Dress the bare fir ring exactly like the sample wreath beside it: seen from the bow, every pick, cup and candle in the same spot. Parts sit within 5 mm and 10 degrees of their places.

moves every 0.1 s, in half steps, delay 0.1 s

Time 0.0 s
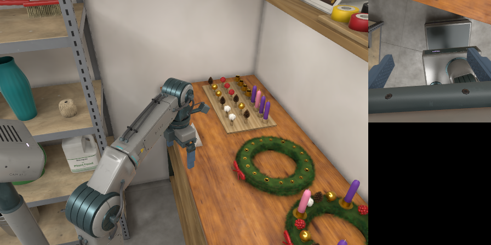C538 R495661413500600500555500416110e452630342

hold
R500500500500492500500
R500500500500478500500
R500500500500456500500
R500500500500432500500
R500500500500416500500
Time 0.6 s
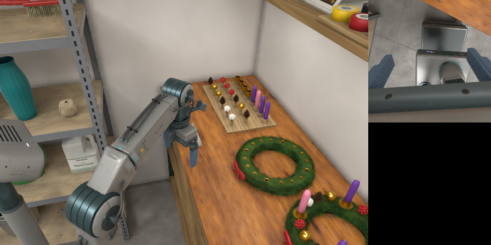C538 R495661413500600500572500431110e452630342

R500500500500408500500
R500500500500406500500
R500500500500406500500
R500500498500406500500
R500500498500406500500
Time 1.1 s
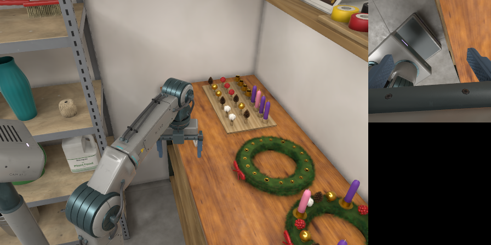C538 R495661414500600500600500507110e452630342

R500500500500408500500
R500500500500410500500
R500500500500424500500
R500498500500446500500
R500498500500470500500
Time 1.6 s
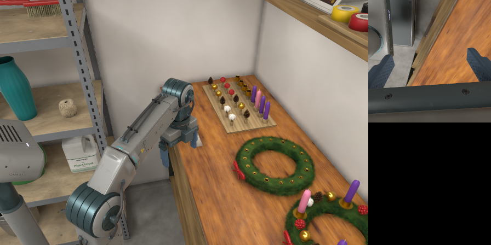C538 R495661413500600500568500573110e452630342

hold
hold
hold
hold
B500500495
B499500487
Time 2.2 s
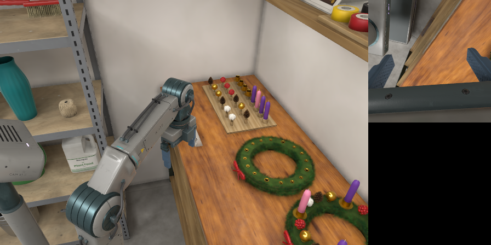C538 R495661413500600500561500579110e452630342

B498500477
B498500468
R502500500 B498500460
B497500453
R502500498 B496500446
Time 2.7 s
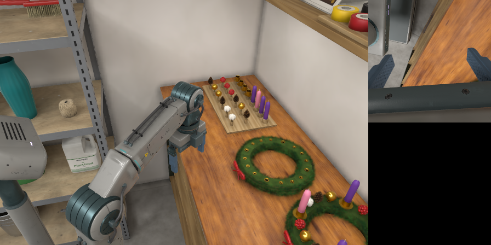C538 R503661407500600500569500572110e452630341

B496500439
B496500433
B495500427
B495500423
B495500419
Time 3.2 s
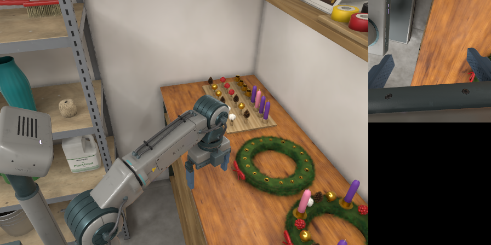C538 R517661388500600500584500554110e453630336

B495500416
B494501413
R500500498 B494501412
B494501412
B494501414
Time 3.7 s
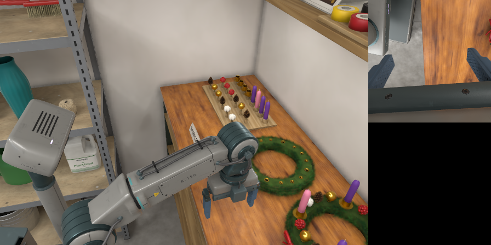C538 R529661359500600500597500526110e451630330

B494501415
B495501418
B495501421
B495501426
B496500431
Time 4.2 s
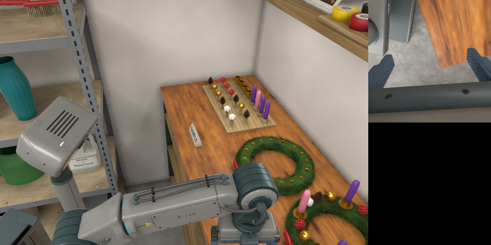C538 R531661330500600500600500497110e448630324

R500500502 B496500437
B497500443
B497500451
B497500459
B497500467
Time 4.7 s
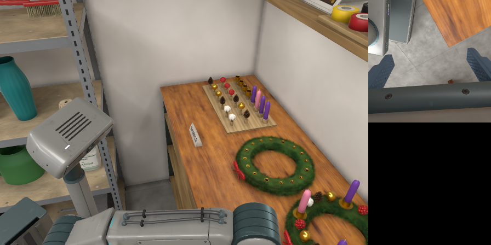C538 R527661309500600500597500476110e445630321

B498500475
B499500483
R500500502
B496500498
B488500501
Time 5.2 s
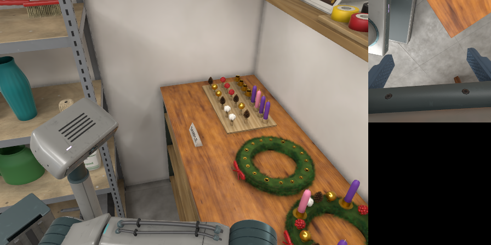C538 R525661303500600500595500469110e444630320

B477500501
B467500501
B457500500
B449500500
B442500499
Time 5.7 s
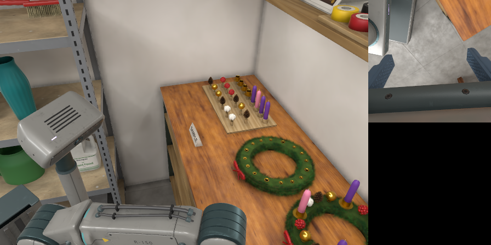C538 R513661313500600500595500469110e433630327

B436500499
B432500499
B429500499
B429500499
B430500499
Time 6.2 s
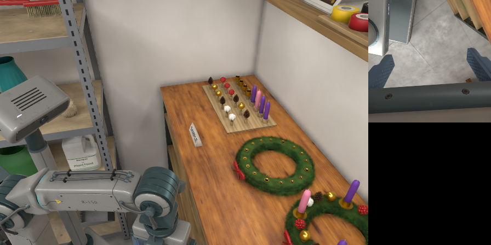C538 R485661333500600500595500469110e406630348

B433500499
B436500499
B442500499
B449500499
B458500499
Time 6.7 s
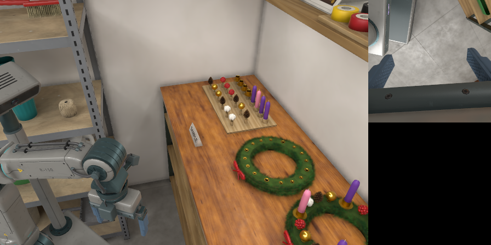C538 R458661353500600500595500469110e379630368

B467500499
B477500500
B487500500
B496500502
B499500508
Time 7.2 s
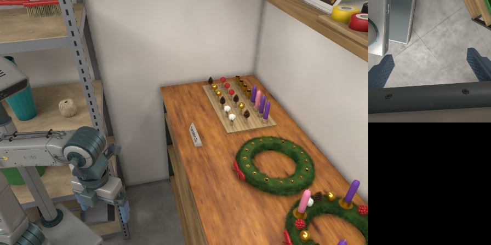C538 R448661361500600500595500469110e366630378

B498500518
B496500529
R500498502 B495500539
B493500547
R500500502500498500500 B492500554
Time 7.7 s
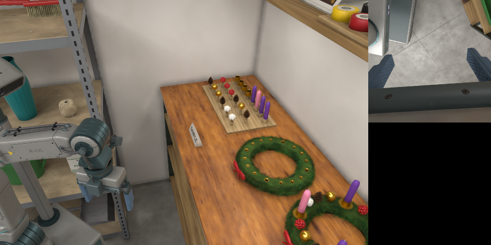C538 R449661371500600500597500477110e366630380

B490500561
B490500568
B489500574
B489499579
R500500500 B488499583
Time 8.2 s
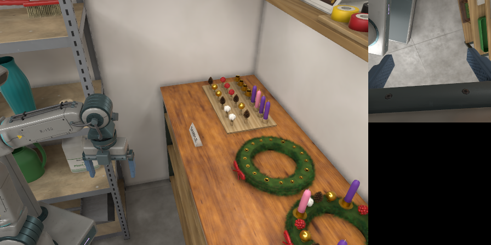C538 R445661397500600500600500501110e363630387

B487499585
B487499586
B487499587
R500500500 B487499587
B488499584
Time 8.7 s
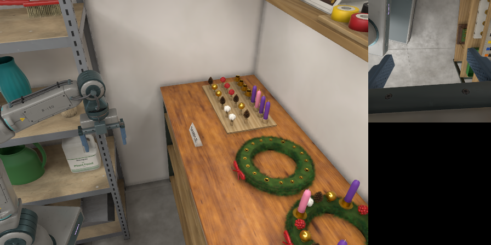C538 R432661429500600500595500531110e357630394

B488499581
B489499576
B489499571
B490499564
B491500557
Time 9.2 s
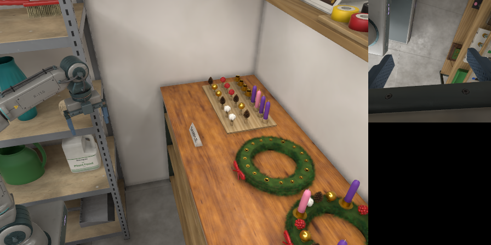C538 R412661454500600500583500556110e350630399

B493500549
B494500541
R502500498 B495500533
B496500523
B498500513
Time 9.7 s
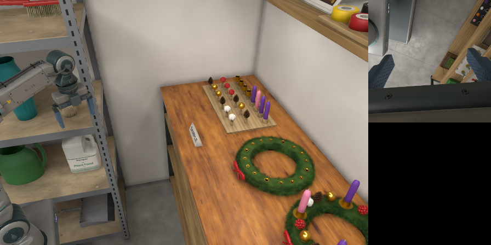C538 R399661464500600500573500568110e345630401

hold
hold
hold
hold
B501500500
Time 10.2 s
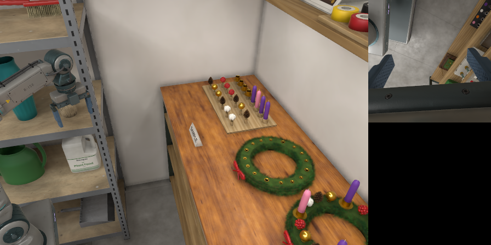C538 R397661465500600500572500569110e344630401

B507500501
B517500501
B528500502
B537500502
B545500502
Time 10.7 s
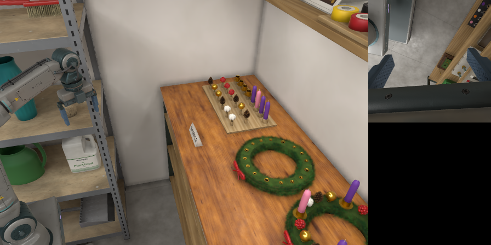C538 R404661469500600500572500570110e350630404

B553500503
B560500503
B565500504
B568500504
B571500504
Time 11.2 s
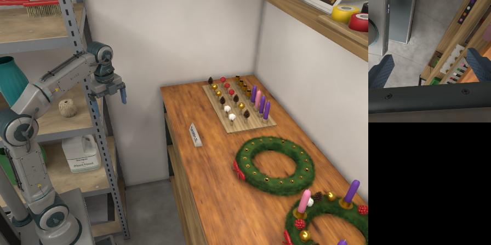C538 R431661482500600500571500570110e375630416

B572500504
B571500504
B568500504
B564500504
B559500503
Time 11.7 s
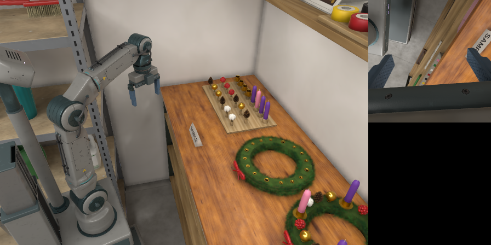C538 R463661499500600500570500571110e408630432

B553500503
B545500503
B536500502
B527500502
B517500501
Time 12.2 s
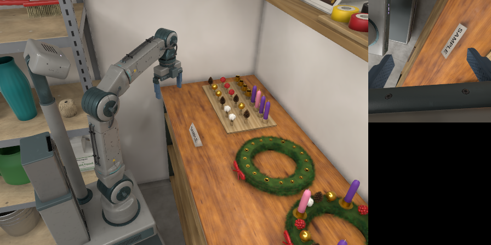C538 R484661510500600500569500572110e432630444

hold
hold
hold
hold
hold
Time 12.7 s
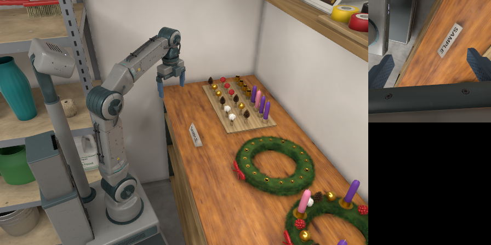C538 R486661511500600500569500572110e435630446

hold
hold
B506500490
B515500473
B526499453
R506502500 B532498440
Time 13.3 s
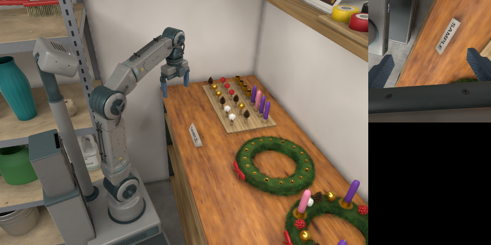C538 R493661510500600500572500569110e438630446

R504500498 B534498438
B531498445
B524499459
B513500478
R496498500
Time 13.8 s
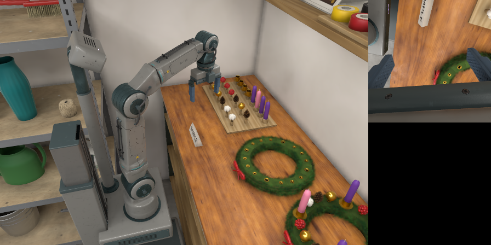C538 R521661499500600500584500554110e455630448

R494498502
hold
hold
hold
hold
hold
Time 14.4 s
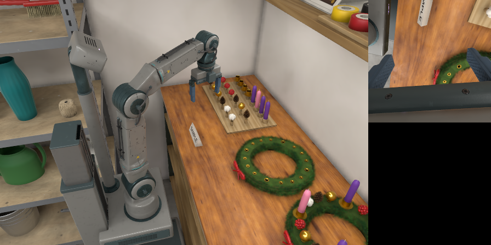C538 R520661500500600500584500554110e456630448

Re498494498
Re496488498
R500502500e494482496
Re494478496
Re494474496
Re492472496
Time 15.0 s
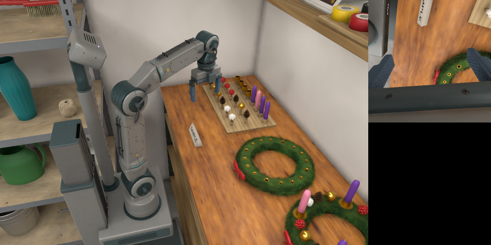C538 R520661500500600500584500554110e455627447

Re492468496
Re492464494
Re492462494
Re492460496
Re494458496
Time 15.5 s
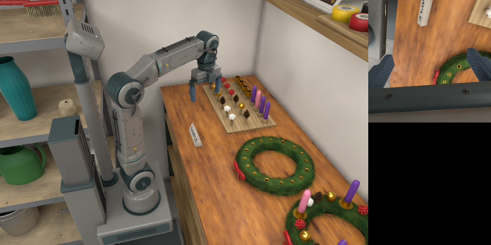C538 R521661500500600500584500554110e453618446

Re494456496
Re496456496
Re496456498
Re498456498
R500500498e498456498
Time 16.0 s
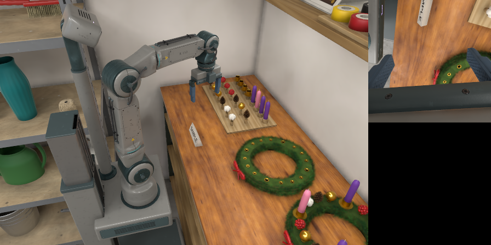C538 R521661500500600500584500554110e452607445

Re498456500
Re500456500
Re502456500
Re502456502
Re502456502
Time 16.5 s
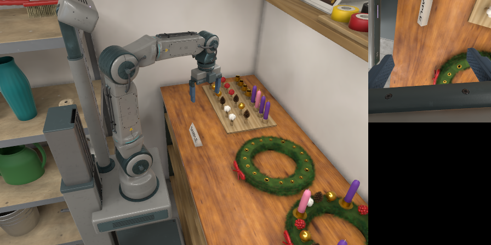C538 R521661500500600500584500554110e452596445

Re504456502
Re504460502
R498498500e504466502
Re504474502
R500498500e504478502
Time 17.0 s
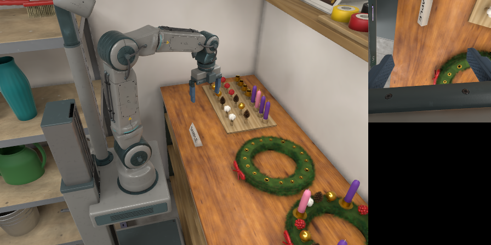C538 R521661500500600500584500554110e453585446

Re504482502
hold
Re500490502
hold
hold
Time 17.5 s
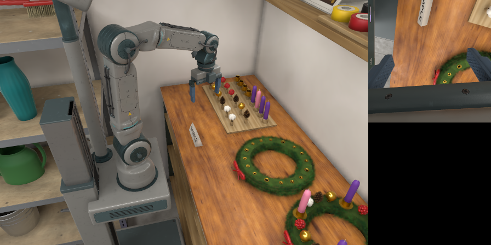C538 R521661500500600500584500554110e454581447

hold
hold
R506502510
R517508526500502500500
R531520551504510502500
R542526571508518504460
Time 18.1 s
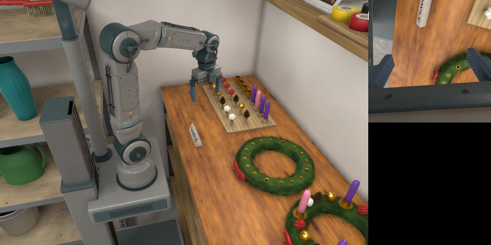C538 R522662502500600500585500553110e456581448

R546530579510526506460
R546530581514530506460
R544530579516534506471
R546528577516536504500
R546528575516536504500
